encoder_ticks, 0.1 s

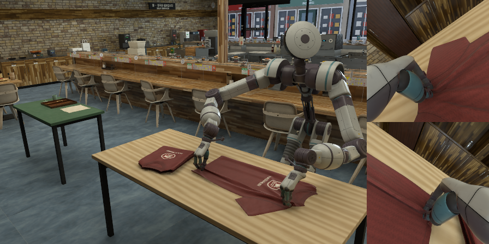R joints 83 51 -78 92 37 -51 56, 808 -286 21, 1 0 -100, 100 -1 1, 0, tips 21 46 153, 29 64 155, 4 58 153. L joints 52 32 -22 89 26 -66 19, 822 309 22, 2 0 -100, -100 2 -2, 0, tips 20 -45 154, 30 -63 155, 6 -62 154. Torso joints 449. Base. Camera 2153 931 909, -67 -68 -30, -71 71 -4
2991,2629,1159,3093,2472,1470,2688,0,21,46,153,29,64,155,4,58,153,2644,2408,1794,3059,2346,1294,2264,0,20,-45,154,30,-63,155,6,-62,154,449,0,0,2048

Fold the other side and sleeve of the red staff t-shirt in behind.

2990,2628,1158,3090,2471,1472,2687,1,27,84,136,29,40,143,7,48,147,2644,2407,1793,3056,2345,1297,2263,0,26,-86,135,28,-37,143,7,-52,148,449,0,0,2048
